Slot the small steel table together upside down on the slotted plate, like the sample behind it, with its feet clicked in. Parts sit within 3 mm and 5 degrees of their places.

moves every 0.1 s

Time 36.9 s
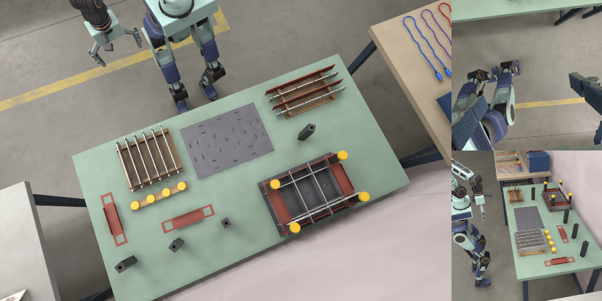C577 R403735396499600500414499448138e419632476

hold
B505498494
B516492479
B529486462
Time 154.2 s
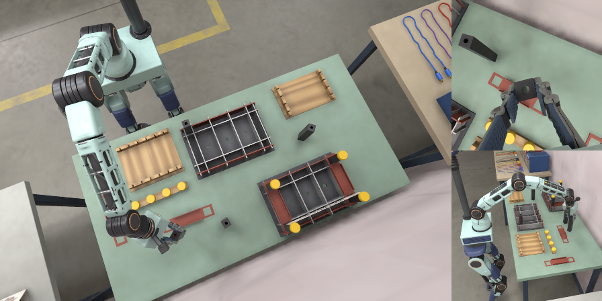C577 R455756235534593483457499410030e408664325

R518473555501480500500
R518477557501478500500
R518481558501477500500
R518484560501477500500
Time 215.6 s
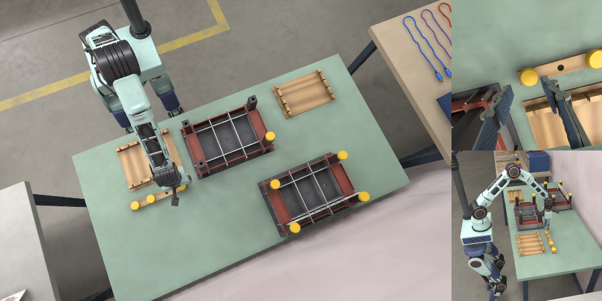C577 R453788280501600500407501464054e433657341

R497502501
R500500500
hold
R500501499
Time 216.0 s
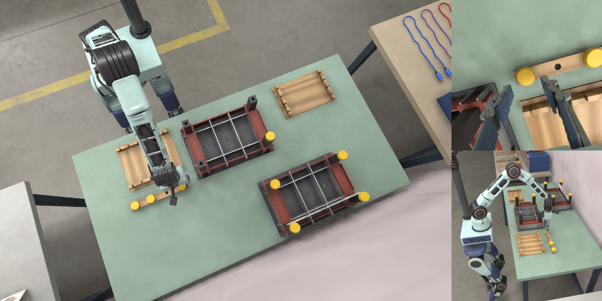C577 R452788280500600500407500464054e433657341

R502509496
R503516494
R502520495
R501520498
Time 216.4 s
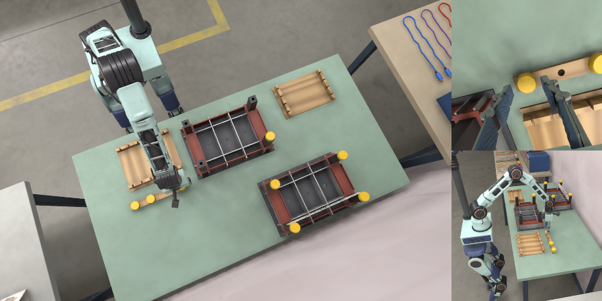C577 R453795278500600501407500464054e434661337

R500512499
R500503499499500500500
R500499500
R500500501500500500460
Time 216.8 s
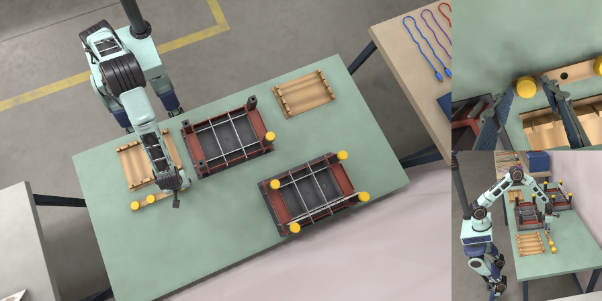C577 R453798278500600500407500464054e435663336

R500500500500500500460
R500500500500500500460
R500500500500500500460
R500500500500500500490
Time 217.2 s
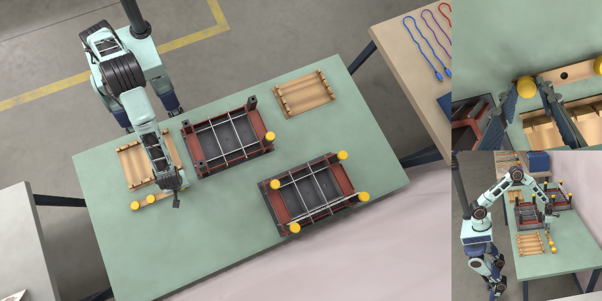C577 R453798278500600500407500464037e435663336

R500500500500500500490
R500500500500500500490
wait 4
R500491500
R500479500
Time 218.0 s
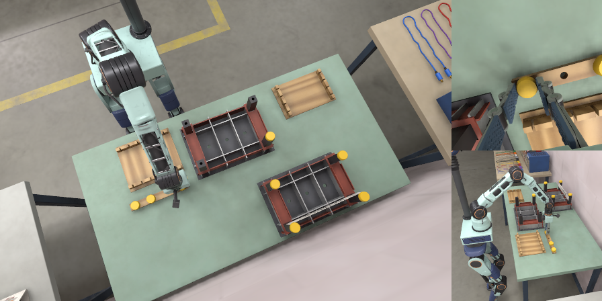C577 R453796278500600500407500464037e435662337

R501463501500499500500
R502451502500496500500e494476521
R505444505500490500500
R509442508501483501500
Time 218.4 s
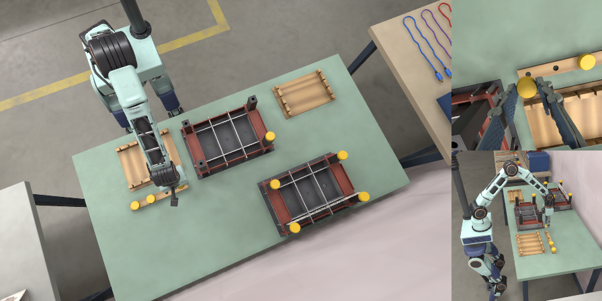C577 R454776279501600499410500457037e431652346

R514446511501474501500
R518454514501466500500
R519466515500463500500
R520475516500462500500
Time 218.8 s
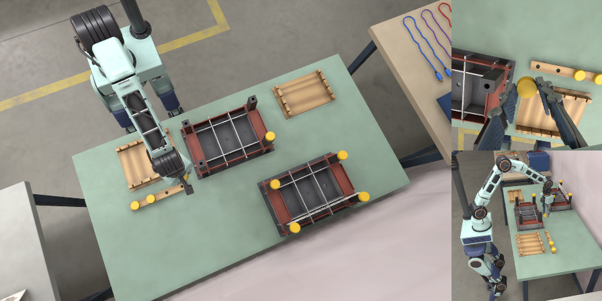C577 R461756285500600499439500421037e426643354

R520485516500461500500
R520491515500462500500
R520496516500463500500
R519500516500463500500
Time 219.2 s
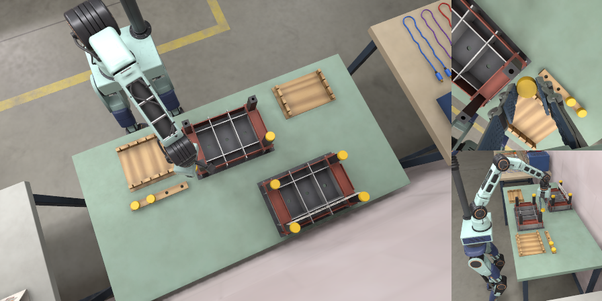C577 R470751292500600500494500400037e424641356

R517504514500466500500
R515509512501472500500
R509514508501483500500
R504516503500493499500
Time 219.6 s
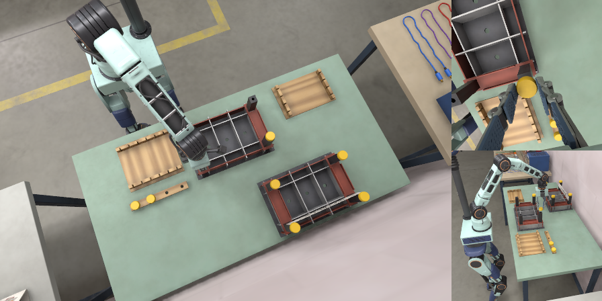C577 R477754297500600501534501406037e425643355

R501511501
hold
hold
hold
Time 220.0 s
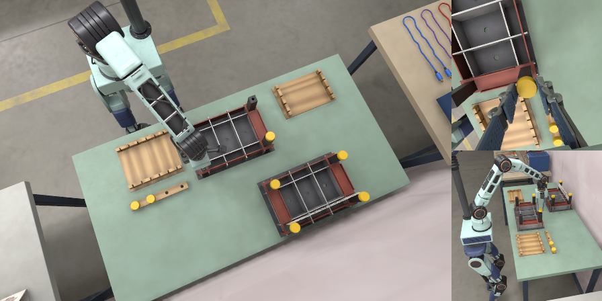C577 R477757297501600500536500407037e426643354

R499501500
R498503500
R498505500
R499506500
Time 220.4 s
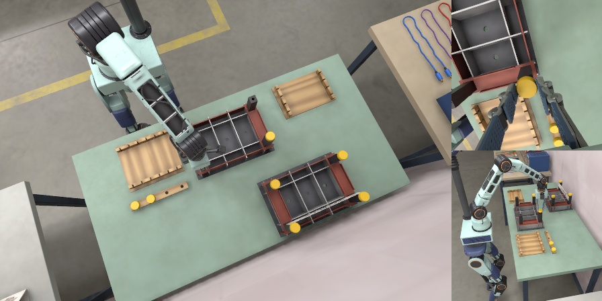C577 R476759297501600500536500407037e426643354

R500507500
R500508500
R500509500
R500509500
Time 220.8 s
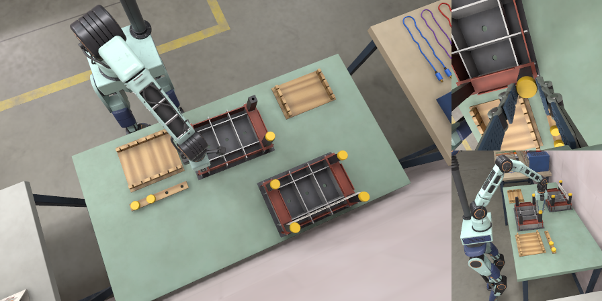C577 R476762297501600500535500407037e426644353

R500509500
R500512500500499501500
R500512500
R500512499500500500500
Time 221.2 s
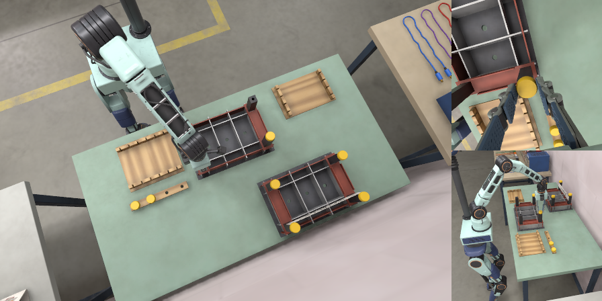C577 R477762297500600500536500407037e427645352

hold
hold
R500506500
R499501500500500500517
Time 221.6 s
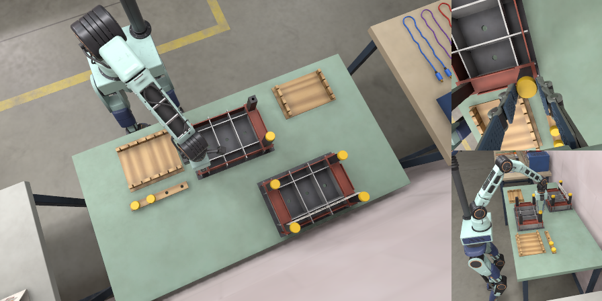C577 R476762297501600500536500407037e427645352

R499500500
hold
hold
hold
hold
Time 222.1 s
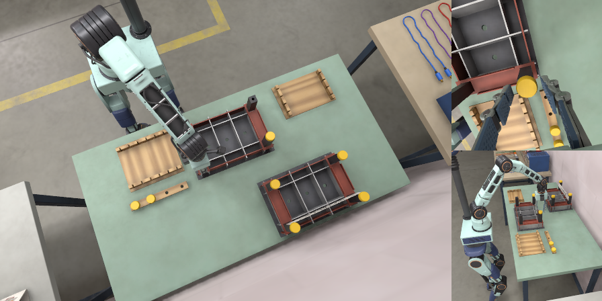C577 R476762297501600500536500407054e426644353

R501498500
R501491499
R499484499500501500500
R493480497500505500500
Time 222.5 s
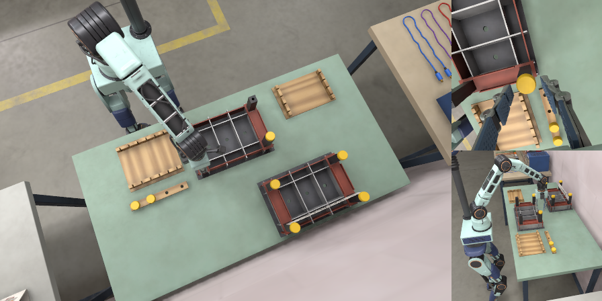C577 R476757297501600500534500406054e425643354

R486481493500511500500
R475487486500520500500
R465495480501528500500
R459504477501532500500e495500497
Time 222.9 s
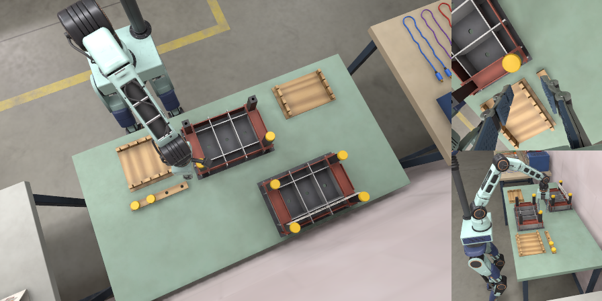C577 R463753290501600500501500400054e421641356

R457511476500535501500
R458516476500535501500
R456521475500535500500
R456528475500535500500
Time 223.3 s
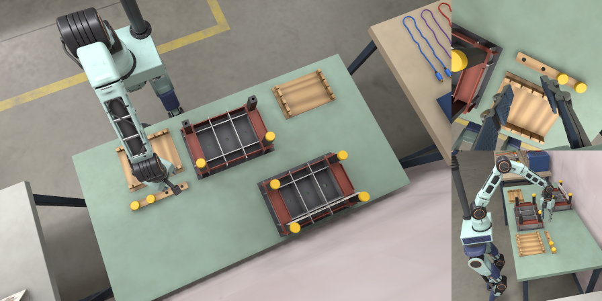C577 R444761280501600500449500414054e419643351

R458532477500534500500
R461536478500532501500
R464538480500529501500
R469540483499525500500
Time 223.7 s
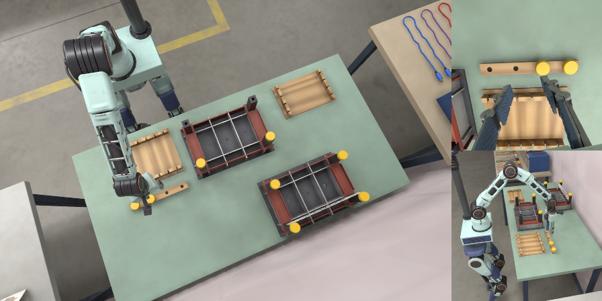C577 R427777271500600501415500447054e419650340

R474538485499520500500
R482529490499514500500
R489519494499509500500
R495509498
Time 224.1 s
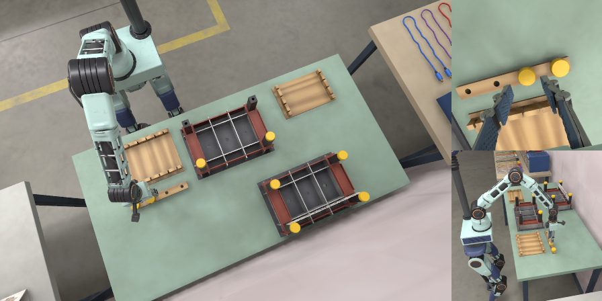C577 R420788267500600500407501464054e418658332

hold
R500500500500500501500
hold
R501500500500500500500
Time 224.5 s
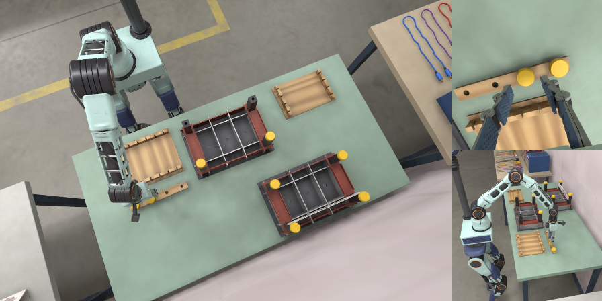C577 R420789267500600500407500464054e419659332

R501501499
R501508497
R502516495
R501521496
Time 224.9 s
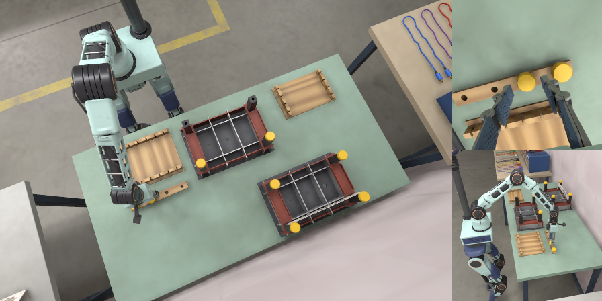C577 R421793265500600500407500464054e419661330

R500519498
R500511500
R501504500
hold
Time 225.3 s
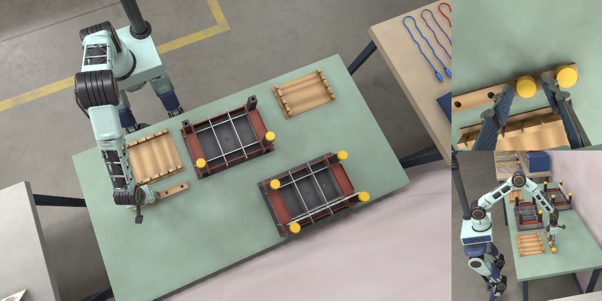C577 R420798265500600500407500464054e419665327

R500500500500500500460
R500499500500500500460
R500499500500500500460
R500500500500500500460
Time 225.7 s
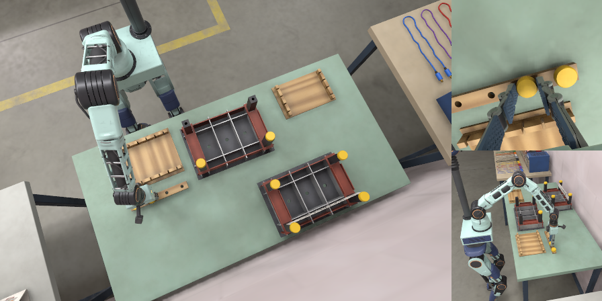C577 R420797265500600500407500464037e419665327

R500500500500500500490
R500500500500500500490
R500500500500500500490
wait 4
R500491500
